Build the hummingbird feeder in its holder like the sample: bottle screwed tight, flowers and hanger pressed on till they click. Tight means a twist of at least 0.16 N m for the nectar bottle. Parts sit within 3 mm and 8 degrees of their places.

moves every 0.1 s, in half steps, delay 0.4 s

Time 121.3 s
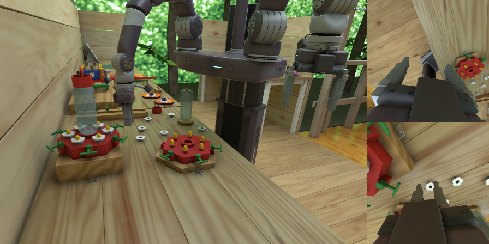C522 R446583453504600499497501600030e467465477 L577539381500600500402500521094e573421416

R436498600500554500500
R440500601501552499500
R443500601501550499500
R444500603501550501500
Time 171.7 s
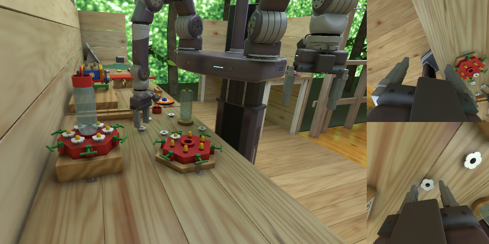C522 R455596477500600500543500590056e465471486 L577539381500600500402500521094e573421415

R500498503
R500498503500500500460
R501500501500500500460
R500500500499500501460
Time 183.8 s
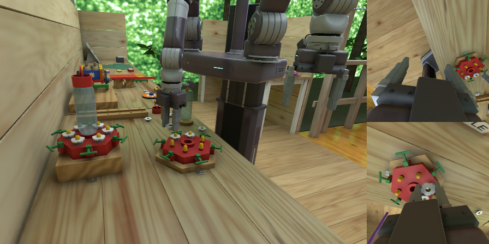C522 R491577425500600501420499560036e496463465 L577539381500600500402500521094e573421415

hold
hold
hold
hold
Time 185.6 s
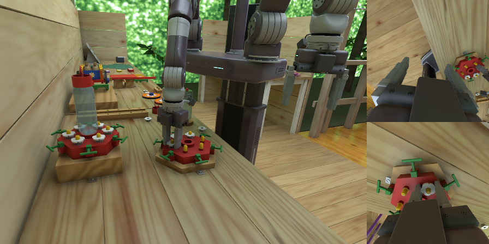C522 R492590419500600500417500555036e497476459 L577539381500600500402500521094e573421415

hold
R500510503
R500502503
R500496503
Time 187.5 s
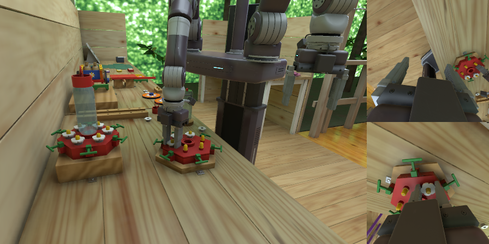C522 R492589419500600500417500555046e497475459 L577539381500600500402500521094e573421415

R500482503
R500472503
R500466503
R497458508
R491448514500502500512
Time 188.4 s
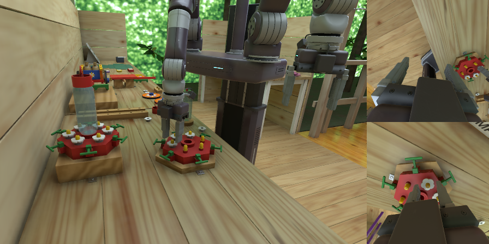C522 R492582419500600500417500555044e497469461 L577539381500600500402500521094e573421415

R478426536503510500500
R481438530501508501500
R486456520
R491470514
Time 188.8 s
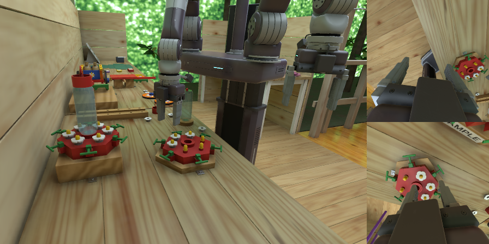C522 R488568425500600499420500560056e495457469 L577539381500600500402500521094e573421415

R495484510
hold
hold
hold
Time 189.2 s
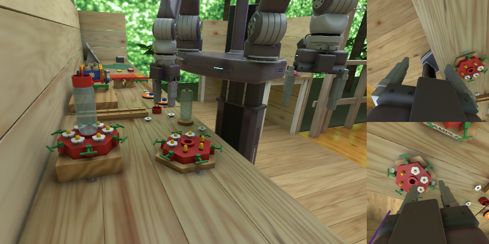C522 R484555430500600499423500564056e494447477 L577539381500600500402500521094e573421415

B500501499
B497506493
B493515480
B488526465
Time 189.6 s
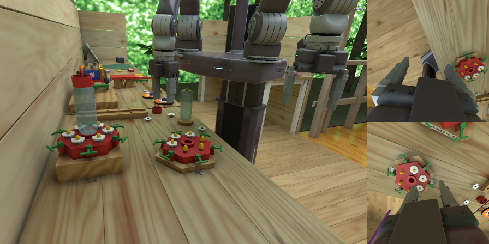C522 R484553431500600500423500564056e494446478 L577539381500600500402500521094e573421415

B484537452
B480546441
R506498497 B477554432
B476558426
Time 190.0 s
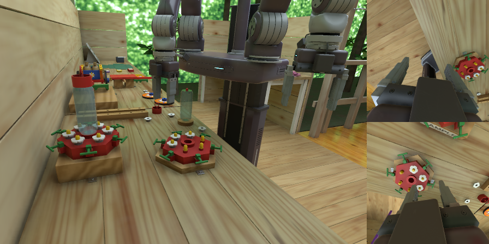C522 R484553432500600500425500567056e497446479 L575539379500600500403500525094e574421414

B476560424
B476559424
B477556427
B479550434
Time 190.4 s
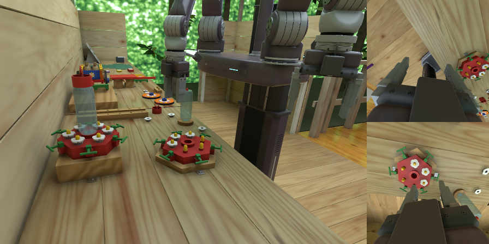C522 R494553435500600500438500579056e512446479 L574539366500600500409500541094e577421402

B482544443
B485534456
B489524469
B494513484
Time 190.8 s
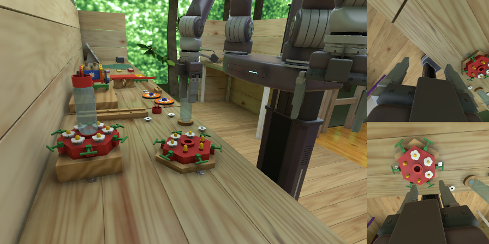C522 R505553435499600500457500590056e532446475 L569539351500600500420500560094e579421386

hold
hold
hold
hold
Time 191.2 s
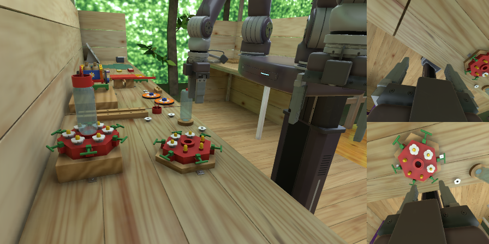C522 R511553435499600500467500595056e544446470 L564539343500600500428499569094e579421376

hold
hold
hold
hold
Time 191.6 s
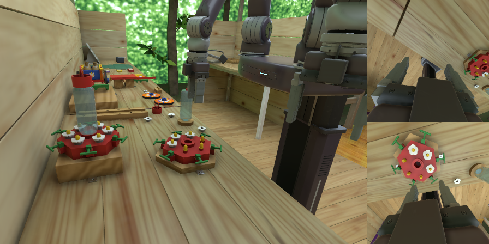C522 R511553436500600500468500595056e545446470 L563539344500600500428500569094e579421375

hold
hold
R501482504500502500500e501484502 L488498511500502500462e487492494
R501464511 L474498525500506500500
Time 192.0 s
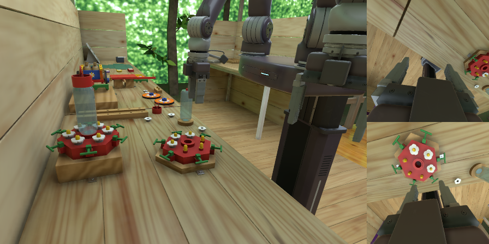C522 R511553435500600500468500595056e545446470 L564539343500600500428500569094e579421375

R498448533500506500500 L451498544500510500500
R495446557500510500500 L434500559500516500500
R492450583500516500500 L420496570499522502500
R490464603500518500500e509454553 L415496575499526502500e477498522
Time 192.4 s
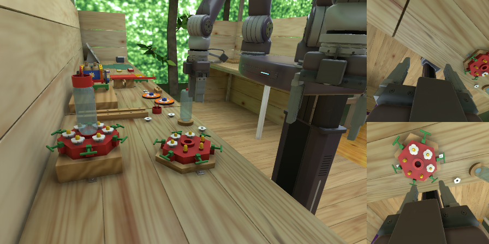C522 R511550435500600500468500595056e545445470 L562539344500600500429500570073e578421375

R489478614500520500500e500456550 L410496575501528502500e457504539
R490490616502520499500e494464546 L410498575502530501500e454506541
R494496617502522499500e495472544 L412498578502532501500e454508541
R498498618502524501500e495474544 L415498581501532502500e456508541
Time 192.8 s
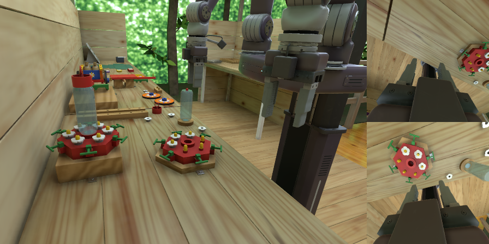C522 R509541448499600500476500597056e549437478 L548539356500600500438500578056e570420380

R504498618502524501500e497476545 L420498586501534502500e459510544
R510498618502524501500e499482546 L427498591501536502500e461512545
R514498619502526501500 L434498595501536502500e465508548
R517498618502526501500 L441496599501536502500
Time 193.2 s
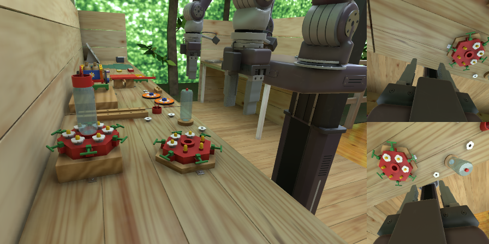C522 R507539472500600499491501600056e548429488 L530539371501600500456501590056e561421388

R521500617502524499500 L449498606501538502500
R524500616502524499500 L458498611502540501500
R528498615502522499500 L472498613504540501500
R530498614504522501500 L484496616504540501500
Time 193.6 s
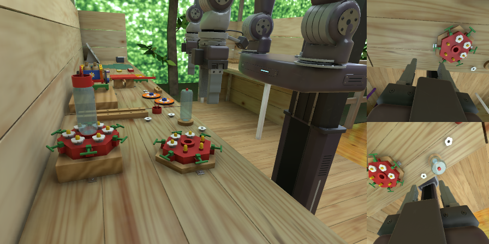C522 R509539496499600499509501600056e549425498 L515539390501600499480501598056e552423398

R535500613504520501500 L498498616502540501500
R535500611502520499500 L510498614502540501500
R533498604502516499500 L520498613502540501500
R531498591502514499500 L528498613502540501500
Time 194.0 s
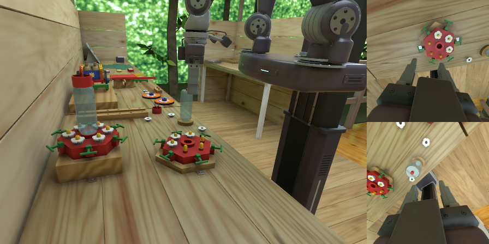C522 R513539519500600498525502597056e551424508 L507539412500600499508501600056e548425409

R525498568 L535498611502540501500
R517498547504506499500 L540498610502538499500
R510498522 L541504606502538499500
L539514606502538499500
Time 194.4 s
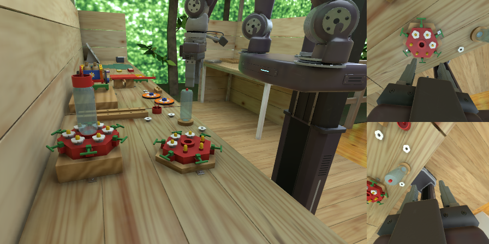C522 R519539541500600499537501593056e552425518 L509539436500600499535501594056e548426422

R502498501500500500500 L536538596504536501500
L533562585504536501500
L525582568502536499500
L519594554502534499500
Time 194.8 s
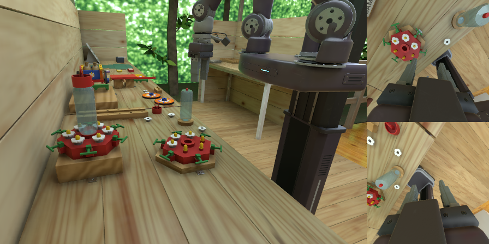C522 R522539550500600500540500591056e553425522 L516540458500600499560501580056e552427434

R501498496 L514604538502532501500
L511608526502530501500
L509612517502528501500
L507610512502526501500
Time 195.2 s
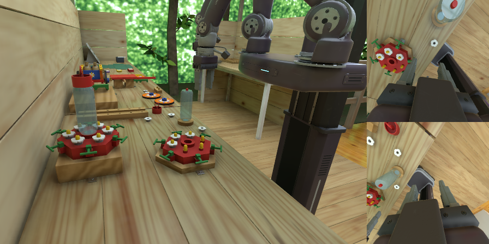C522 R522539550500600500540500591056e553425523 L522554475500600499578500563056e551437448

L504604507501522502500
L503592503503518503500
L502568501504512501500
L501544498502508501500
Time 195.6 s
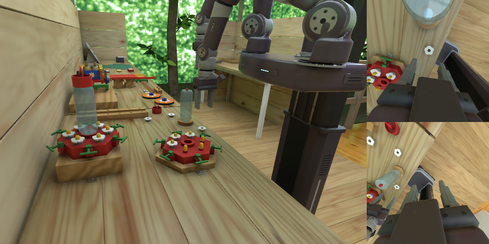C522 R522539550500600500540500591056e553425522 L524577480501600499589500545056e545454459

L499522498
L501506498
hold
hold
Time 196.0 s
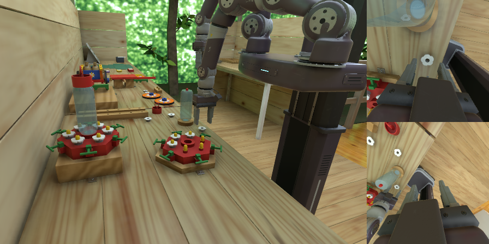C522 R522539550500600500540500591056e553425522 L524594481501600500594500535056e542471463

hold
hold
R503498497
R504498495 L501498496
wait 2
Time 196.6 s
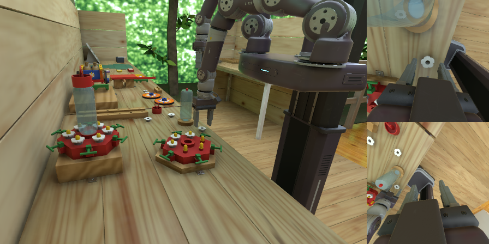C522 R522539550500600500540500591056e553425522 L524596481500600500594500534056e542473464

hold
hold
hold
hold
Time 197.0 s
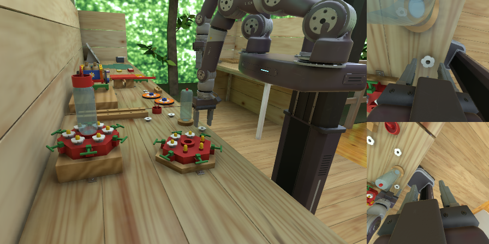C522 R522539549500600500540500591056e553425522 L524596481500600500594500534056e542473463

L502510501
L501522502500502500500
L499526502
L500524500
hold
L502504499
hold
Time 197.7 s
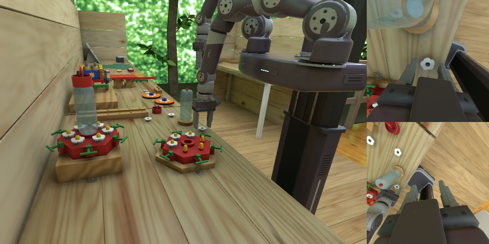C522 R523539549500600500540500591056e553425522 L524599481500600500594500533056e541475464

L502498499500502500460
L502498499500502500460
L501498498500500500464
hold
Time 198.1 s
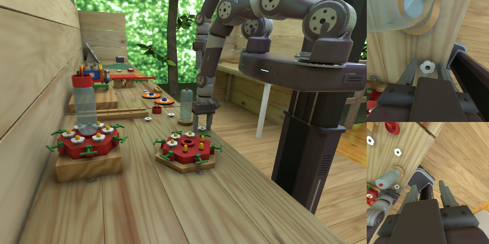C522 R522539549500600500540500591056e553425522 L524601482500600500594500533056e541479464

hold
hold
L502484499502498501500
L502466499502496501500
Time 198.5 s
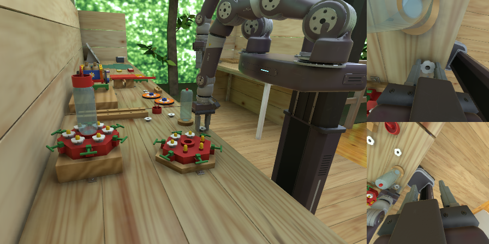C522 R522539549500600500540500591056e553425522 L524601482500600499595500532036e541479464

L504444493500488500500
L507428485498478499500
L511422472500470500500
L517428457500466500500
L525446437498460499500
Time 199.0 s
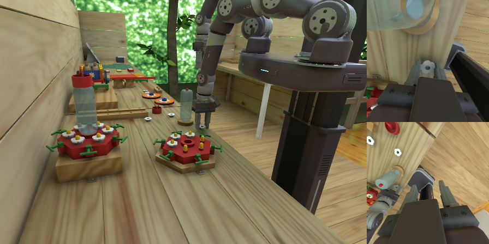C522 R522539549500600500540500591056e553425522 L524598482500600500594500534036e541476464

L528466421498458499500
L526486406499454498500
L519496397501450498500
L503500392500450500500
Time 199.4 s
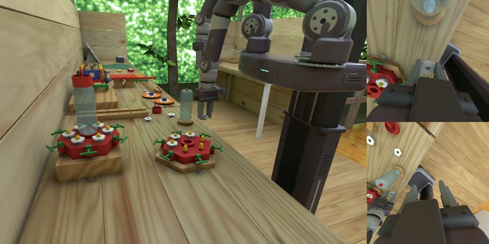C522 R522539549500600499540500591056e553425522 L526583476499600501586500551036e543461460

Re500498500 L488500394498452499500e470496426
L471500395498454499500e464500420
L461500400500458500500e459502421
L461500415500466500500
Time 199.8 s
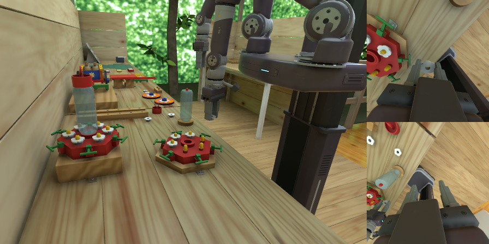C522 R523539549500600499540500591056e553425522 L531579459500600500565500576036e541453450

L468504432500476500500
R502498499 L480506454499486502500
L491508474
L498506487
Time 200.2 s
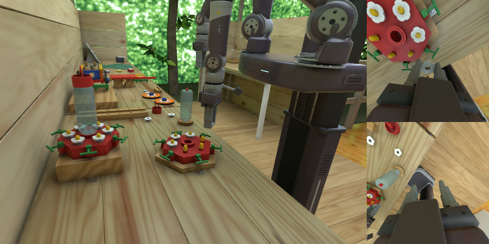C522 R522539549500600500540500591056e553425523 L526579438500600500537500593036e535453434

L502502494500500500500
L502500499
hold
hold
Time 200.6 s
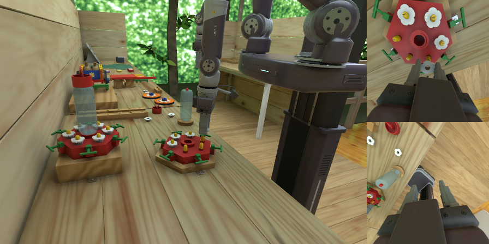C522 R522539549500600500540500591056e553425523 L520580428500600500526500597036e530454426

hold
hold
hold
L501502504
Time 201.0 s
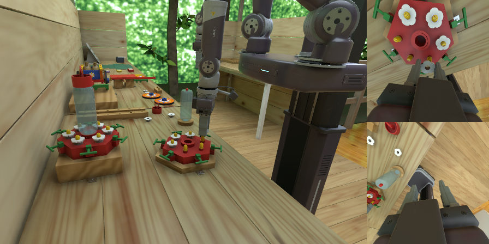C522 R522539549500600500540500591056e553425523 L520580428500600500526500597036e530454425

L499506510
L500512508
Re500502500 L501516502e485516508
L502524499
L503528497
L503526497
L502520499
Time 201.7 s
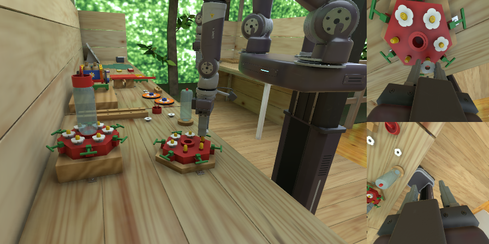C522 R522539549500600500540500591056e553425523 L520582429500600500526500597036e529456427

L502518499
L502518499
L502516499
L502520499
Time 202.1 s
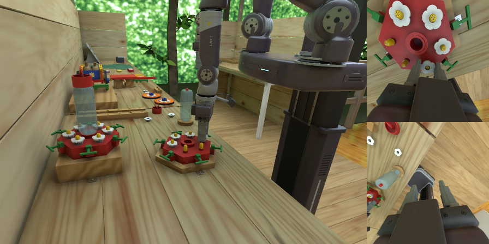C522 R522539549500600500540500591056e553425523 L520587429500600500526500597036e526461428

hold
hold
hold
L502510499
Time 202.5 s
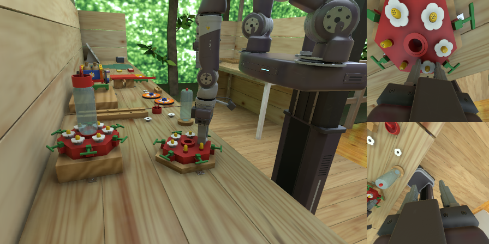C522 R523539549500600500540500591056e553425523 L520590429500600500526500597036e525463428

L502504499
L502498499
L502492499
hold
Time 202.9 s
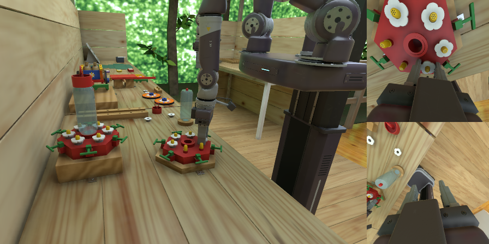C522 R523539549500600500540500591056e553425523 L520590429500600500526500597036e525464428

hold
hold
hold
hold
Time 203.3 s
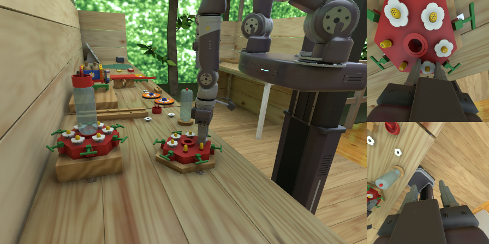C522 R522539549500600500540500591056e553425523 L520590429500600500526500597036e526463428

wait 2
R492498491 L502502499
R480500483500504500500 L502504499500500500510
R463516470500510500500 L502504499500500500508
R448536459500516500500 L501500498
